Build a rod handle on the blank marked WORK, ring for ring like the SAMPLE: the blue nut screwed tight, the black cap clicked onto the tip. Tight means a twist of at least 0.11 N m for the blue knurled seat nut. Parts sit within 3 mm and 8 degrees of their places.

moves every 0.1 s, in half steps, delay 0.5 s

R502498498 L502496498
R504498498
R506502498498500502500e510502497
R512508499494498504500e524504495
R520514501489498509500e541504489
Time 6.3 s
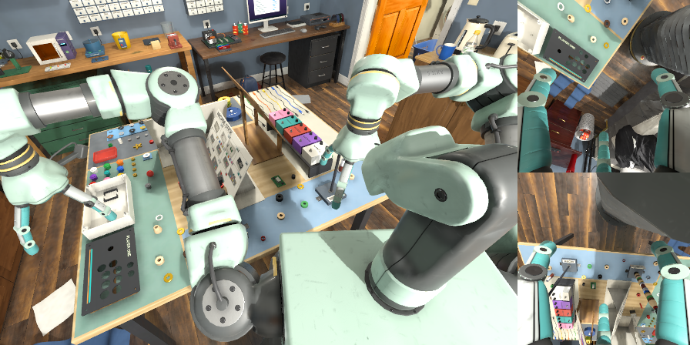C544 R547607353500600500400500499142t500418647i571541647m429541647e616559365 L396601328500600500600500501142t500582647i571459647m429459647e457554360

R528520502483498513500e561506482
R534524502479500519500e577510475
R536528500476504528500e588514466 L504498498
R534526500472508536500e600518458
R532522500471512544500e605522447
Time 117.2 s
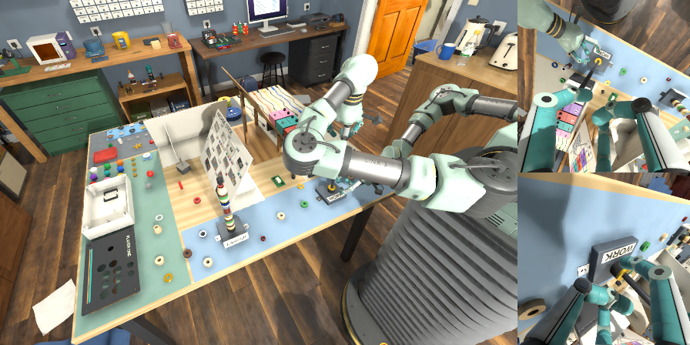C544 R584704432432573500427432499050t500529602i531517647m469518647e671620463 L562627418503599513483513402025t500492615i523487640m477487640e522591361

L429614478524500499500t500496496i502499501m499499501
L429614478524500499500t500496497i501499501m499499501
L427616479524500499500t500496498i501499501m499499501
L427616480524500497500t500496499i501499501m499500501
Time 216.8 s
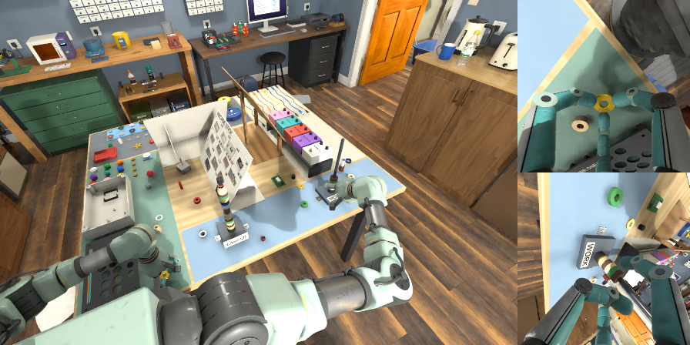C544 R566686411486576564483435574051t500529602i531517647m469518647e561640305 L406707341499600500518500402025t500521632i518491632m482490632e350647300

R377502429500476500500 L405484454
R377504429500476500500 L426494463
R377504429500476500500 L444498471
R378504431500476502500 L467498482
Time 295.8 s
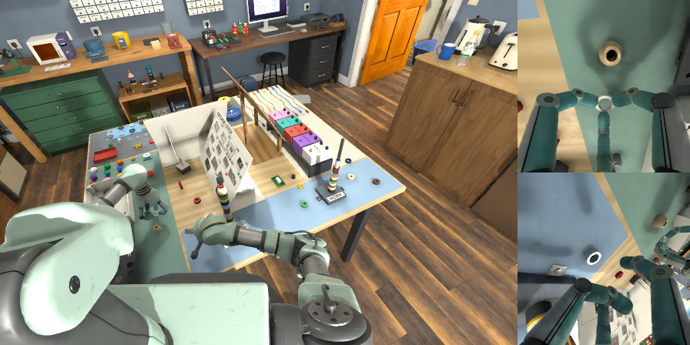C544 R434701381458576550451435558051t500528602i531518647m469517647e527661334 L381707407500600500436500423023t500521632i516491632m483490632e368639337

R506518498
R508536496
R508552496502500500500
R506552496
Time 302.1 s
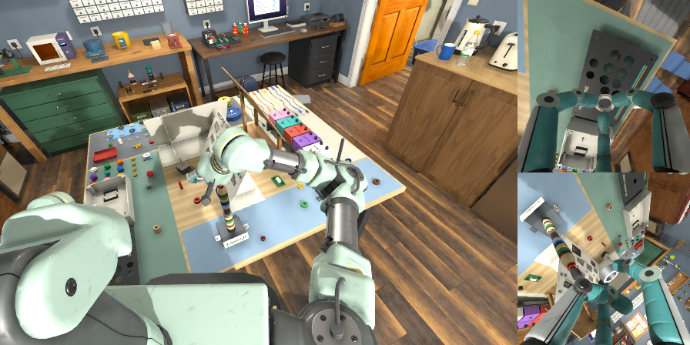C544 R457622374448575540441434546033t500528602i521511648m481510647e549611353 L366675344500600500474500403023t500521632i516491633m483490632e326626286

R518500493500498500500
hold
R502498498
hold
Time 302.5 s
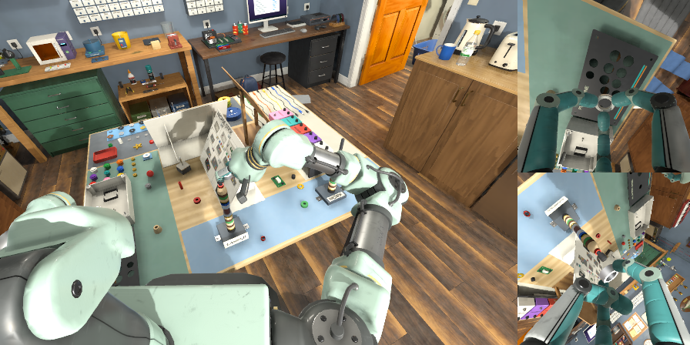C544 R476619371446575538439434544033t500528602i521511648m481510647e568611344 L366674344500600500474500403023t500521632i516491633m483490632e326626286

hold
B501497501
B502490504
B504483507
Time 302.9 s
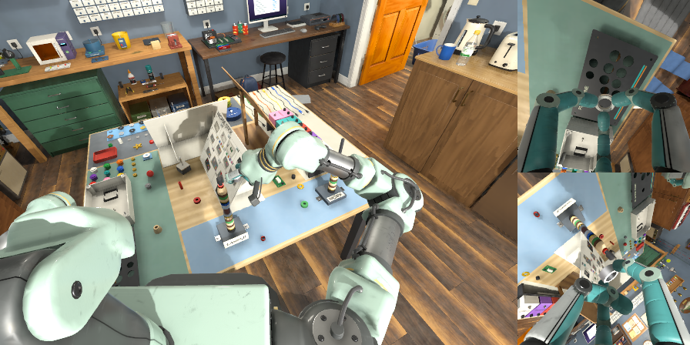C544 R481620370446575538438434543033t500528602i521511648m481510647e572611341 L366675344500600500474500403023t500521632i516491633m483490632e326626287

B506476510
Li494502497 B507469513
B508462516
B510456518
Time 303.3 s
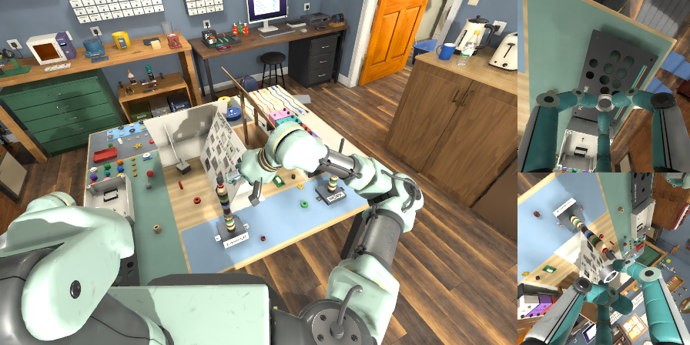C544 R481620370446575537438434543033t500528602i521511648m481510647e573611341 L366675344500600500474500403023t500521632i516491633m483490632e326626287

B512451520
B513446522
B514442524
B516437525
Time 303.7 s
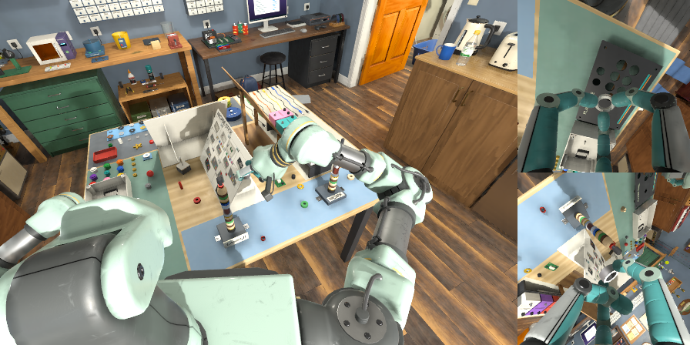C544 R489620373445575536437434541033t500528602i521511648m481510647e581612346 L375675343500600500477500403023t500521632i516491633m483490632e335626285

B517434527
B517431528
B517430529
B518428530
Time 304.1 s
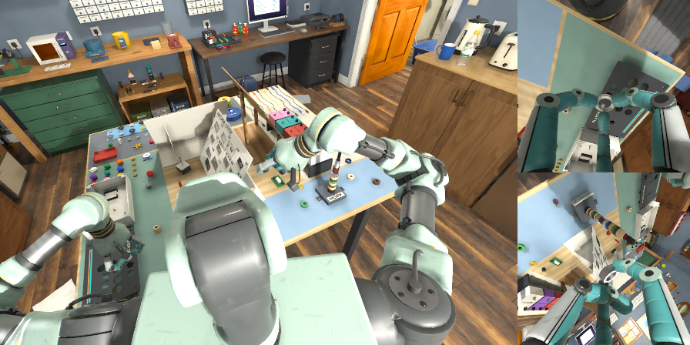C544 R505620380442575532434434536033t500528602i521511648m481510647e600612361 L393675342500600500484500401023t500521632i516491633m483490632e360626282

B518428530
B518428530
B518429529
B517430528
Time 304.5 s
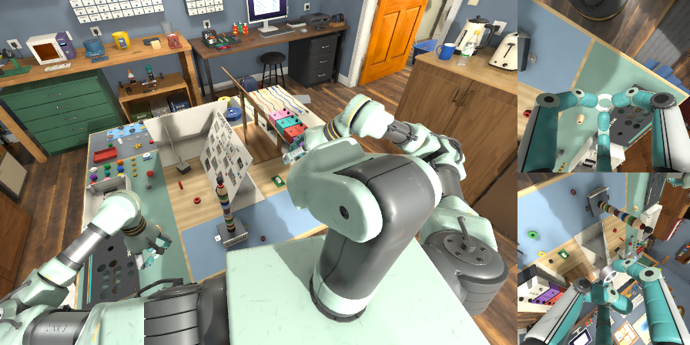C544 R524620391440575527431434531033t500528602i521511648m481510647e619611380 L416675344500600500492500400023t500521632i516491633m483490632e387626281

B516433527
B516436527
B515439525
B514443523
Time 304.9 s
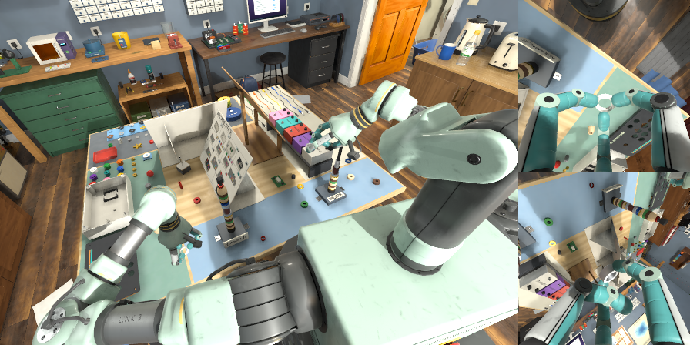C544 R540620402438575522429434525033t500528602i521511648m481510647e633611395 L435674347500600500500500400023t500521632i516491633m483490632e408626281

B512449521
B511454519
B509460517
B508466514
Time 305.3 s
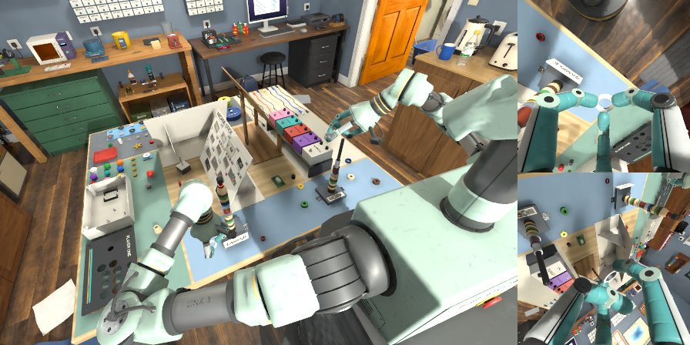C544 R558620416436575516427434519033t500528602i521511648m481510647e653611421 L459674352500600500509500400023t500521632i516491633m483490632e441626285

B507473511
B505479508
B503487506
B501494503
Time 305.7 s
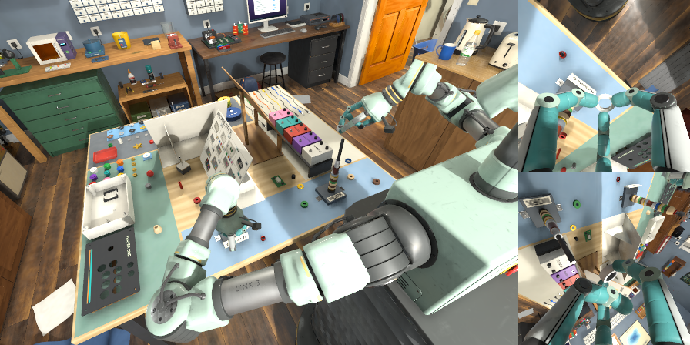C544 R568620425435575513426434515033t500528602i521511648m481510647e662611433 L472674356500600500514500401023t500521632i516491633m483490632e456626287

hold
hold
hold
hold
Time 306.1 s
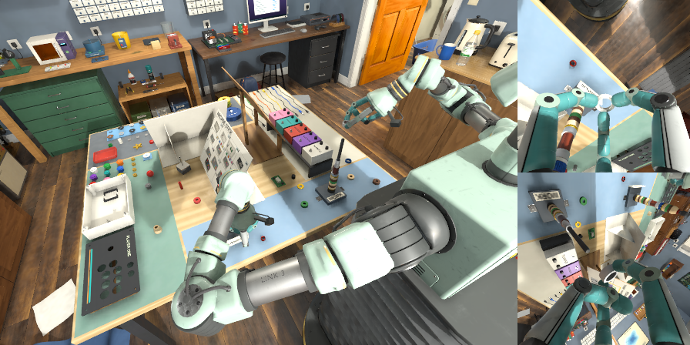C544 R574620431435575511426434513033t500528602i521511648m481510647e668611443 L480674359500600500517500401023t500521632i516491633m483490632e467626290

hold
hold
hold
hold
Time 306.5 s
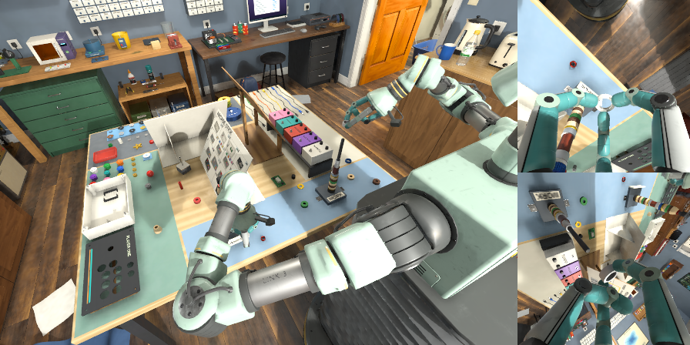C544 R573620431435575511426434512033t500528602i521511648m481510647e668611444 L480675358500600500517500402023t500521632i516491633m483490632e468626290

R504516498
R504536500
R506546500
R506542500
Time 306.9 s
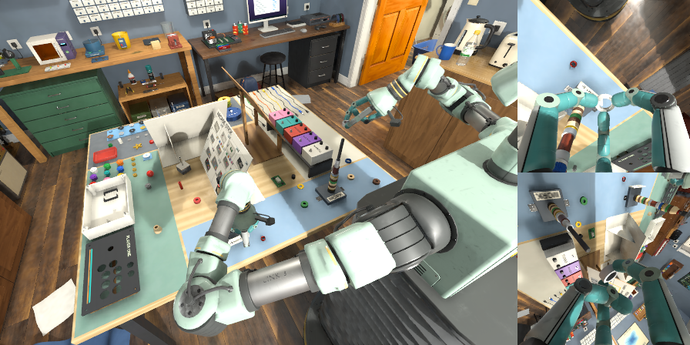C544 R573620431435575511426434513033t500528602i521511648m481510647e668611444 L480675359500600500517500402023t500521632i516491633m483490632e468626290

R506532500
R504524500
R502514498
R502508498
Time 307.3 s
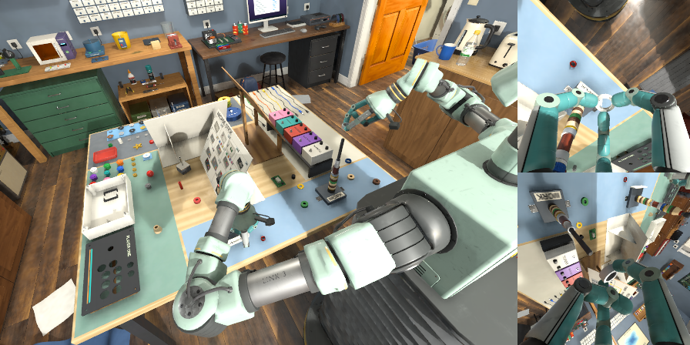C544 R573624431435575511426434512033t500528602i521511648m481510647e669613444 L480675358500600500517500402023t500521632i516491633m483490632e468626290

R502506498
R502506500
R502504500
R504502500
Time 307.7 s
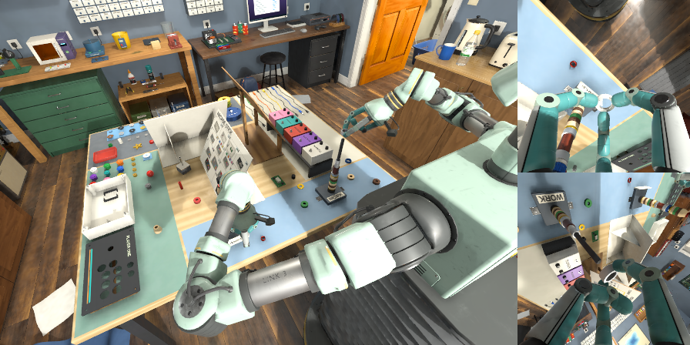C544 R574630431435575511426434512033t500528602i521511648m481510647e670619442 L480675359500600500517500402023t500521632i516491633m483490632e468626290

R504502498
R504504498
hold
hold
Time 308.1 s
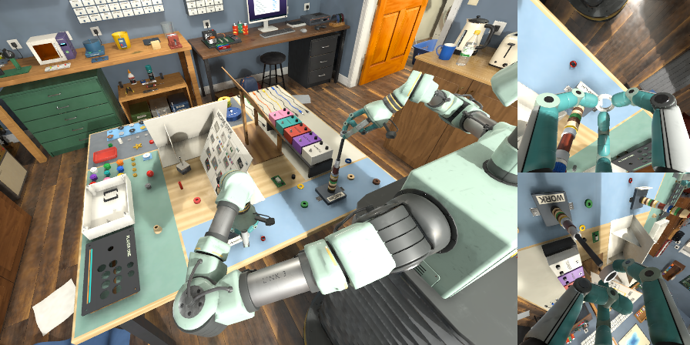C544 R574631431435575511426434512033t500528602i521511648m481510647e671621442 L480675359500600500517500402023t500521632i516491633m483490632e468626290

hold
hold
hold
R500506502
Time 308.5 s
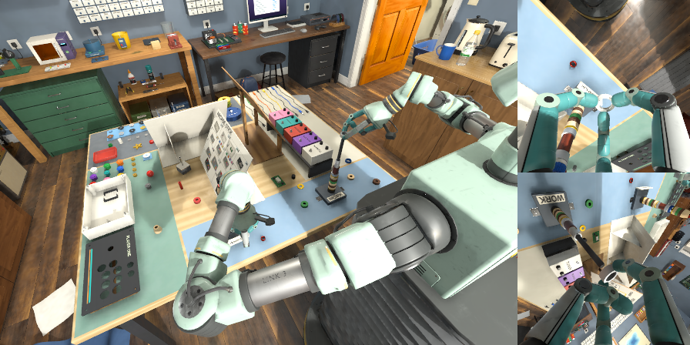C544 R574632431435575511426434512033t500528602i521511648m481510647e671621442 L480675359500600500517500402023t500521632i516491633m483490632e468626290

R498514504
R498522502e494530492
R500524500
R502530498
R504536498
R504552500
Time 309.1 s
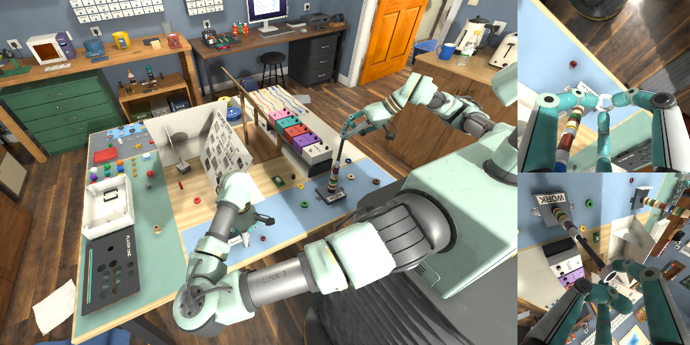C544 R573633432435575511426434512033t500528602i521511648m481510647e671623441 L480675359500600500517500402023t500521632i516491633m483490632e468626290

R504566500
R502578500
R502578498e508570465
R502568498e506562468
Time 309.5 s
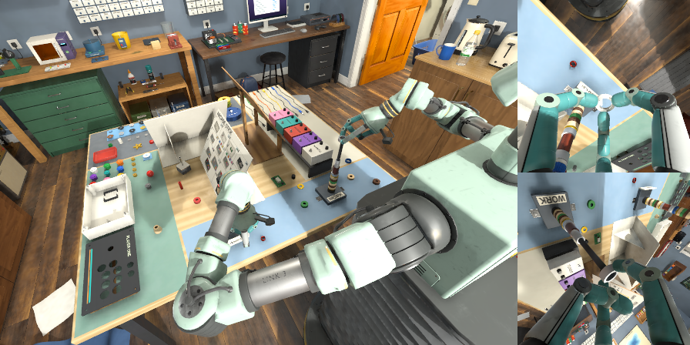C544 R573638432435575511426434512033t500528602i521511648m481510647e671627440 L480675359500600500517500402023t500521632i516491633m483490632e468626290

R504554498e504548472
R502534500
R500520498
R500510498500500500500
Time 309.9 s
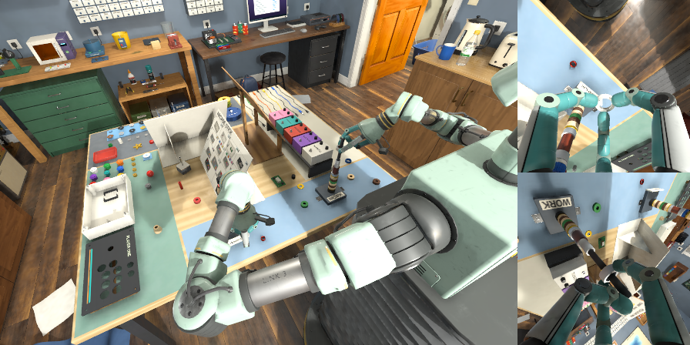C544 R573651432435575511426434512033t500528602i521511648m481510647e673638435 L480675359500600500517500402023t500521632i516491633m483490632e468626290

R502506496
R504502496
R506500496
R508500498
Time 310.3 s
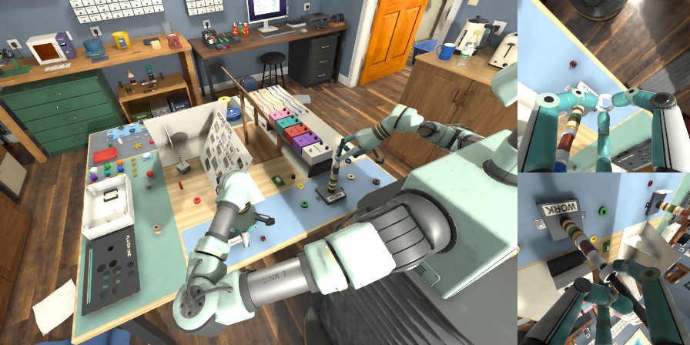C544 R573659432435575511426434512033t500528602i521511648m481510647e674645431 L480675359500600500517500402023t500521632i516491633m483490632e468626290

R508500502
R506500504
R502500504
R500500502
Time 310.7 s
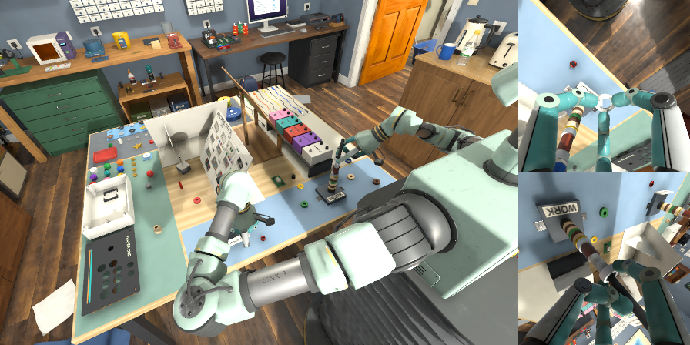C544 R573660432435575511426434513033t500528602i521511648m481510647e674646431 L480675359500600500517500402023t500521632i516491633m483490632e468626290

R498500502
R498500500
R498500498
R500502496
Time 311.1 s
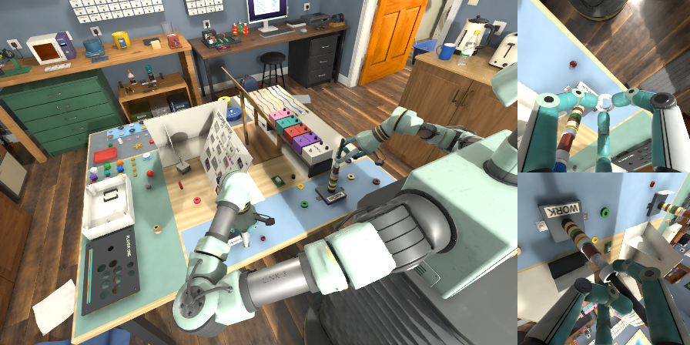C544 R574661432435576511426434513033t500528602i521511648m481510647e675646430 L480675359500600500517500402023t500521632i516491633m483490632e468626290

R502502496
R504502496t500500501
R506502498
R504504498
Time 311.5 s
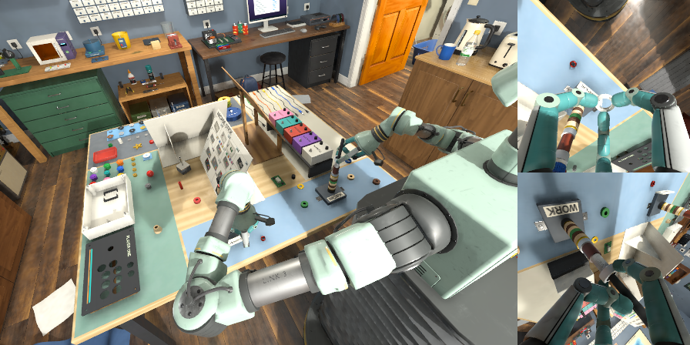C544 R573661432435576511425434512033t500528602i521511648m481510647e675646430 L480675358500600500517500402023t500521632i516491633m483490632e468626290

R504508500
R502516500
R504524500
R502530500
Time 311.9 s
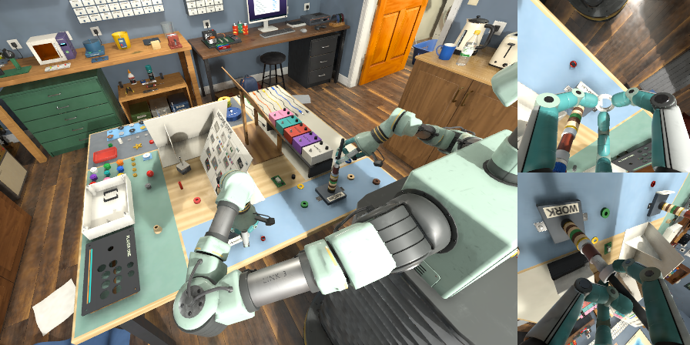C544 R573662432435576511426434513033t500528603i521511648m481510647e674647430 L480675359500600500517500402023t500521632i516491633m483490632e468626290

R502530498
R502520498
hold
hold
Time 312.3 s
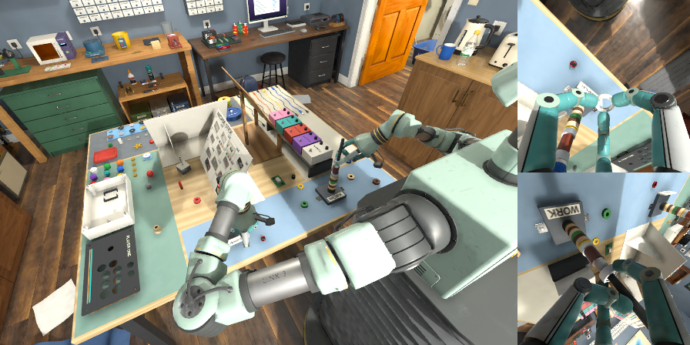C544 R573664432435576511426434513033t500529603i521511648m481510647e675648429 L480675359500600500517500402023t500521632i516491633m483490632e468626290

hold
hold
Ri505503500m496503500
Ri504502499m496502499
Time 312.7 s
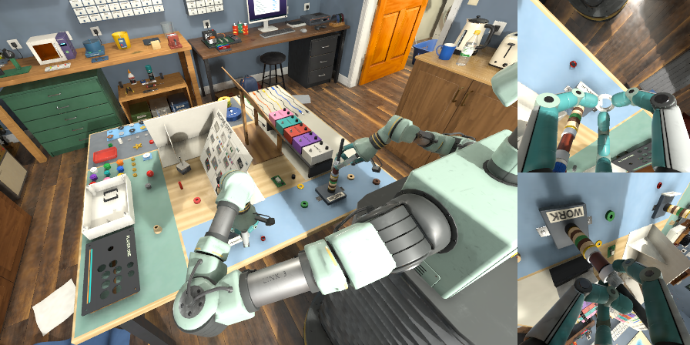C544 R573669432435576511426434512033t500529603i521511648m481510647e676651426 L480675359500600500517500402023t500521632i516491633m483490632e468626290

Ri504502499m496502499
Rt500500499i505503499m496502499
Ri505504500m495504500
Ri505504500m494504500
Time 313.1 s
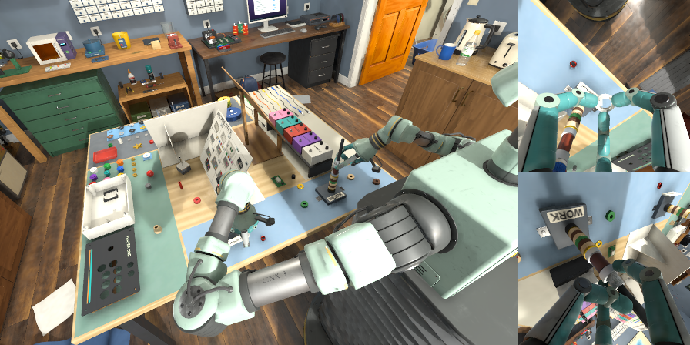C544 R573669432435576511426434513034t500528603i522512648m480510647e676651426 L480675359500600500517500402023t500521632i516491633m483490632e468626290

Rm494504500
Rm496503500
hold
hold
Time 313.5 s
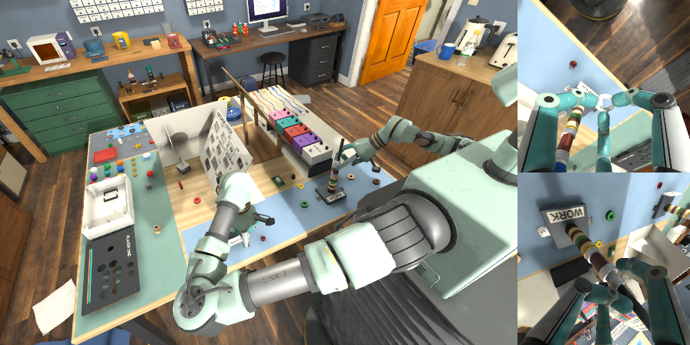C544 R573669432435576511426434513041t500529602i527515647m476513646e676651426 L480675359500600500517500402023t500521632i516491633m483490632e468626290

R518496497
R536492494
R556488491
R563486488e559484486
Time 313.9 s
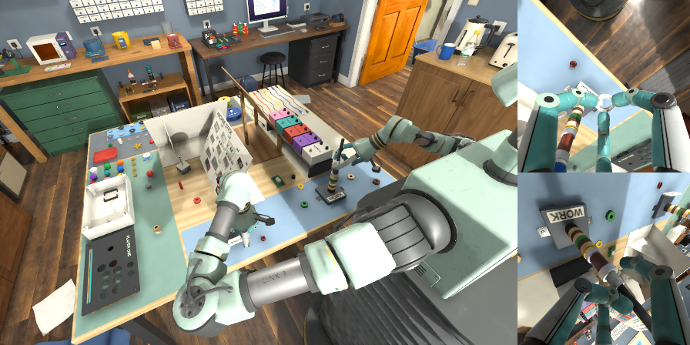C544 R573669432435576511426434513050t500528602i531518647m470517646e676651426 L480675359500600500517500402023t500521632i516491633m483490632e468626290

R559488488e557486484
R549490489e545488485
R532492494
hold
hold
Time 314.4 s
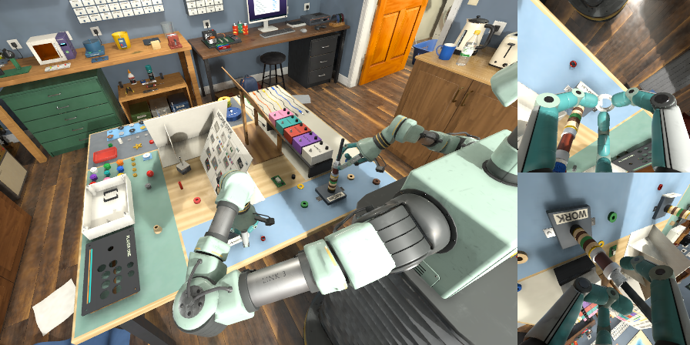C544 R578668431435576511426434513050t500528602i531518647m469518646e681650426 L480675359500600500517500402023t500521632i516491633m483490632e468626290

hold
hold
Rt500496511
Rt500493514
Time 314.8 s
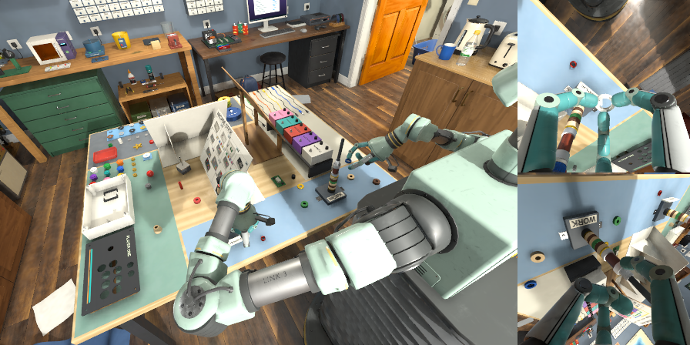C544 R587666430435575511426434512050t500528602i531518647m469518646e690647423 L480674359500600500517500402023t500521632i516491633m483490632e468626290

Rt500493514
R502498498t500493511
Rt500492511
Rt500491510
Rt500491509
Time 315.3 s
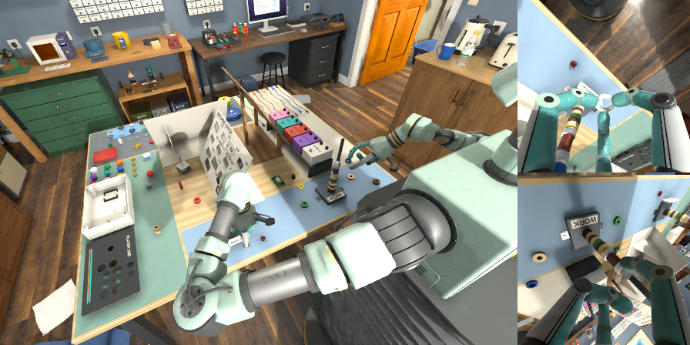C544 R587666430435576511426434513049t500526608i531518647m469518646e690647423 L480675359500600500517500402023t500521632i516491633m483490632e468626290

Rt500493505
Rt500495502
Rt500495502
Rt500495502
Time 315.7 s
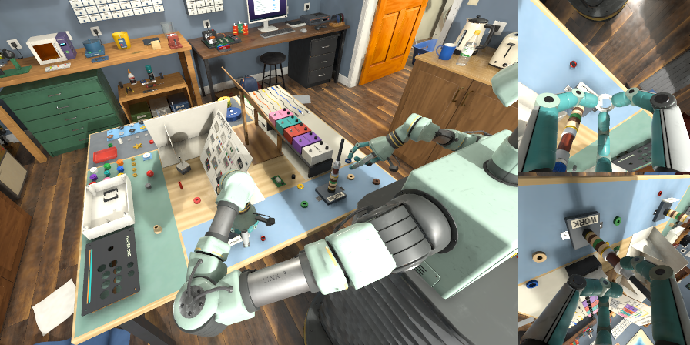C544 R587666430435576511426434513042t500516624i531518647m469518646e690647423 L480675359500600500517500402023t500521632i516491633m483490632e468626290

Rt500495502
Rt500495502
Rt500494503m504498501
Rt500494501
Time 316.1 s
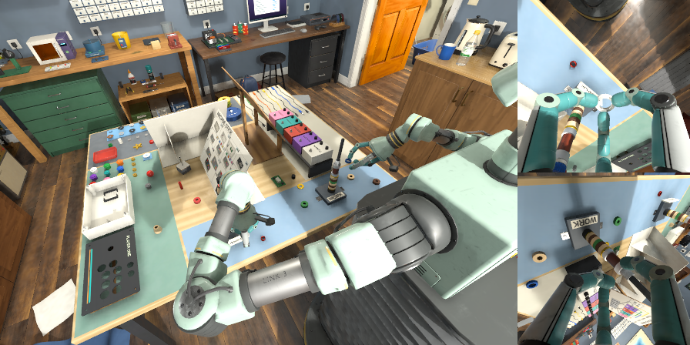C544 R587666430435576511426434513037t500508631i531518647m469518646e690647423 L480675359500600500517500402023t500521632i516491633m483490632e468626290

Rt500494501m509495497
Rt500494501m509495497
Rt500494501m508495497
Rt500492504m508495497
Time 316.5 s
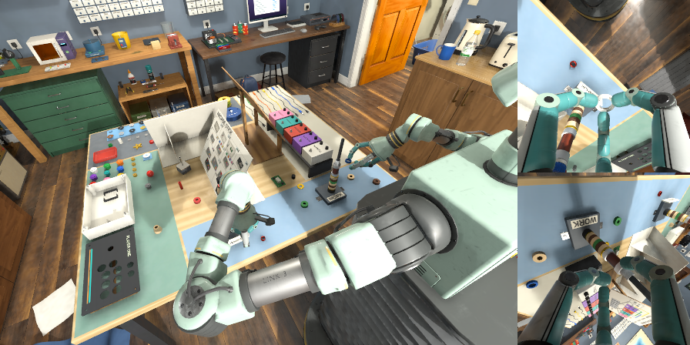C544 R587666430435576511426434513033t500502633i531518647m469518646e690647423 L480675359500600500517500402023t500521632i516491633m483490632e468626290

Rt500485508m508495496
Rt500485507m508495496
Rt500485506m508496496
Rt500485505m508496496
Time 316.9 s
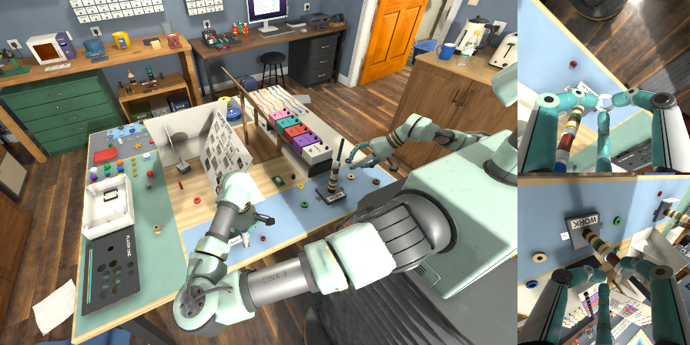C544 R587666430435576511426434513028t500494636i531518647m479513644e690647423 L480675359500600500517500402023t500521632i516491633m483490632e468626290

Rt500486503m508496495
Rt500488501m507496495
Rt500490500m507496495
Rt500490500m507496494
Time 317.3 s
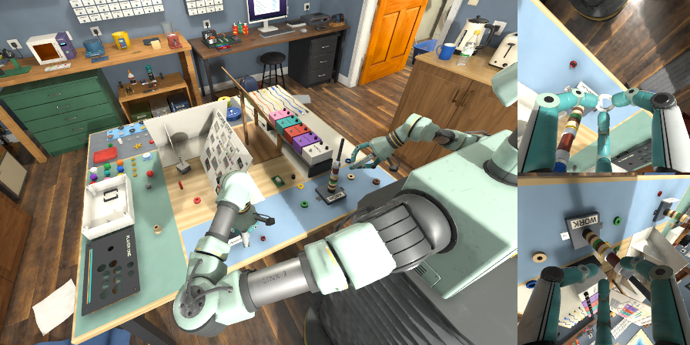C544 R587666430435576511426434513031t500479643i531518647m487507641e690647423 L480675359500600500517500402023t500521632i516491633m483490632e468626290

Rt500491499m506496494 L504496500
R502500498506498502500m506496494 L515488509
R502502498512496505500m506496494 L531478520
R502506496522492507500t500499500m506497493 L548464535
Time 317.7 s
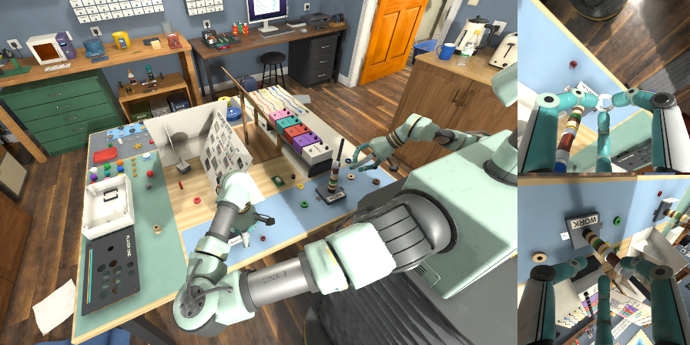C544 R587666430435576511426434513036t500462647i531518647m496503635e690647423 L480675359500600500517500402023t500521632i516491633m483490632e468626290

R502510494529490510500m506497493 L563454544
R502512494535488512500m505497493 L576446555
R502514494539486514500m505497493 L586440561
R502514494541486515500m505497493 L592434566
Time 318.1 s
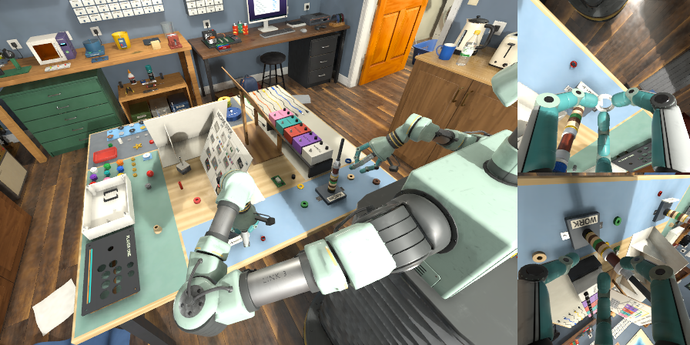C544 R587666430435575511426434512044t500451647i531518647m504498628e690647423 L481674359500600500517500402023t500521632i516491633m483490632e468626291

R502516494543486515500t500503499m505497493 L594432568e498446634
R500516492543486515500t500501499m504497492 L594432568e504434632
R500516492543486515500t500499499m504498493 L594432568
R500516492543486515500t500499499m502499494 L594432568e522424627
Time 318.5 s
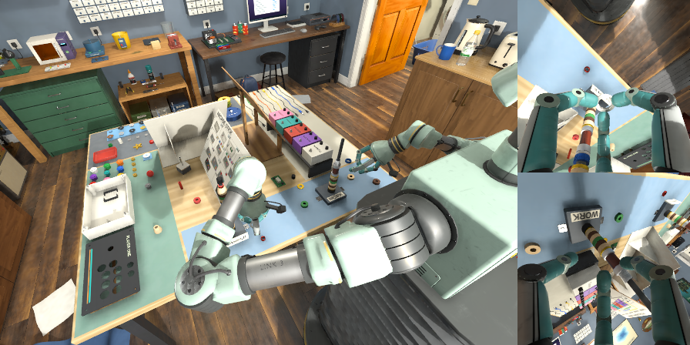C544 R586668429431570518429430498050t500450647i531518647m511494620e693652418 L490668366500600500517500402023t500521632i516491633m483490632e466625302

R500516494543486515500t500499499m501499495 L594432568
R500516494543484515500m500500496 L592432568
R500516494543484515500t500500499m500500496 L592432566
R500516494541486515500m500500496 L594434566e559440609
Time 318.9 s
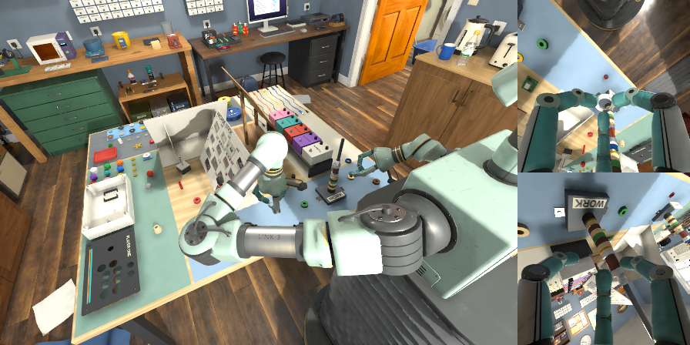C544 R586671429423558528436427474053t500451646i531518647m517490611e698658408 L506657378499600500517500401023t500521632i516491633m483490632e466617324

R500516494541486513500t500501499m500500496 L594434568e567446604
R500514494537488514500t500501499m500500496 L595438570502498498500e576448599
R500512494533488512500t500502500m500500497 L595444572e582450593
R500510494527490510500t500502500m500500497 L595454576e588460589
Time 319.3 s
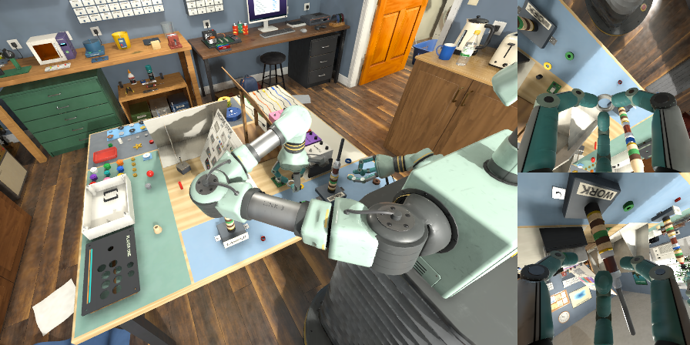C544 R585674428415540534447433448055t500450645i531518647m519489604e704662396 L524644392499600500517500402023t500521632i516491633m483490632e473601351

R498506496520492507500m500500497 L595462580e594474586
R498502496512496503500t500501499m499500497 L593476582e599484582
Rt500501499 L589486583e599496574
Rt500501499 L581498577e594506564
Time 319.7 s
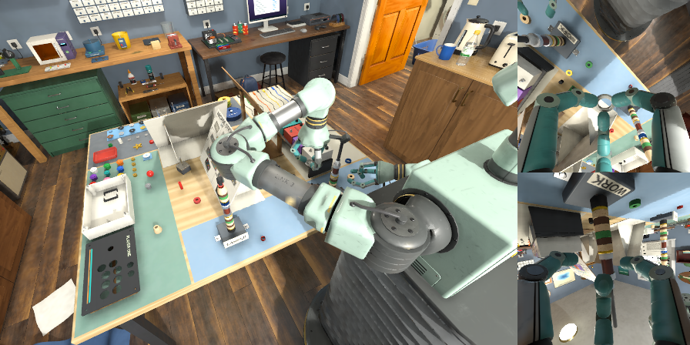C544 R585676428410527534456442431055t500451644i531518647m518489600e706664391 L538635402499600500518500402023t500521632i516491633m483490632e482593365

Rt500502499 L568502568e581512551
Rt500502499 L551506551e564514538
Rt500502499 L532504534e548514527
Rt500502499 L519502519
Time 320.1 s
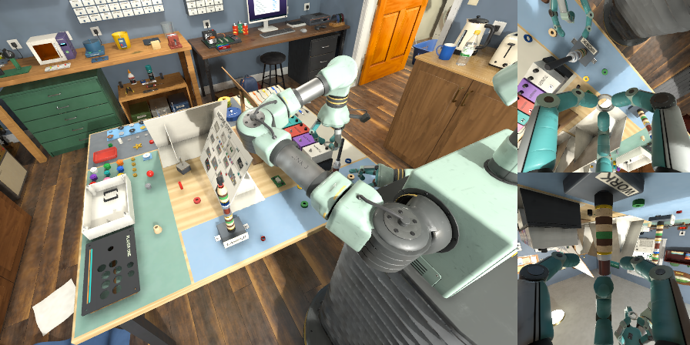C544 R585678427407518533463450422053t500453643i531518647m518489596e707664389 L554628417500600500518500402023t500521632i516491633m483490632e497587380

Rt500502499 L511500511
Rt500502499
Rt500502499
Rt500502499 L500498498
